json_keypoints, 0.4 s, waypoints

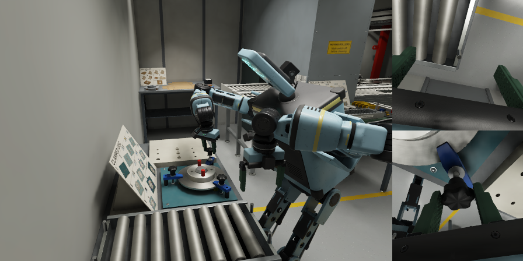R 369 -215 102, -19 -12 -97, 52 -85 0, 43. L 438 279 199, 0 0 -100, -97 23 0, 110. Base. Camera 886 806 622, -37 -86 -34, -92 40 -1
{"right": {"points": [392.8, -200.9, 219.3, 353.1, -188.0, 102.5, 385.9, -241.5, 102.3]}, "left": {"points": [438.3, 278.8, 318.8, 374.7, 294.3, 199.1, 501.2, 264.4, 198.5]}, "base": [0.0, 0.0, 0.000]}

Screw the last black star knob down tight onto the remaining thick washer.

{"right": {"points": [392.8, -200.9, 197.4, 357.0, -194.1, 80.6, 382.4, -235.5, 80.5]}, "left": {"points": [438.5, 278.7, 318.5, 374.9, 294.2, 198.8, 501.4, 264.3, 198.3]}, "base": [0.0, -0.1, 0.000]}
